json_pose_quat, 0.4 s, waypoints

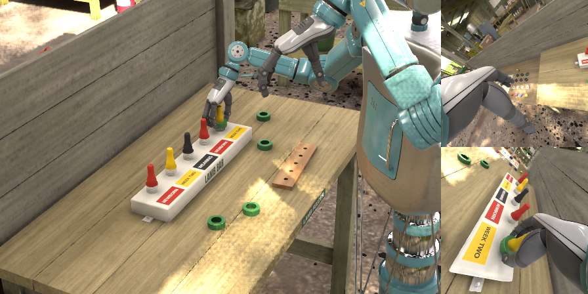R 426 -512 74, 0 0 -100, 85 52 0, 41, tips 15 18 124, 24 74 125, 6 74 125. L 459 250 530, 0 0 -100, -100 0 0, 96, tips 15 12 123, 21 -106 124, 4 -106 125. Base. Camera 884 1430 1087, -20 -85 -48, -97 24 -2
{"right": {"position": [0.426, -0.512, 0.074], "rotation": [0.001, -0.489, -0.872, 0.001], "gripper": 0.041, "thumb": [0.015, 0.018, 0.124], "index": [0.024, 0.074, 0.125], "middle": [0.006, 0.074, 0.125]}, "left": {"position": [0.459, 0.250, 0.530], "rotation": [0.001, 0.707, -0.707, 0.001], "gripper": 0.096, "thumb": [0.015, 0.012, 0.123], "index": [0.021, -0.106, 0.124], "middle": [0.004, -0.106, 0.125]}, "base": [0.000, 0.000, 0.000]}

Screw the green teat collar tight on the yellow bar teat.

{"right": {"rotation": [0.001, -0.821, -0.571, 0.002], "gripper": 0.025, "thumb": [0.016, 0.031, 0.122], "index": [0.023, 0.068, 0.124], "middle": [0.006, 0.069, 0.123]}, "left": {"position": [0.458, 0.250, 0.530]}}
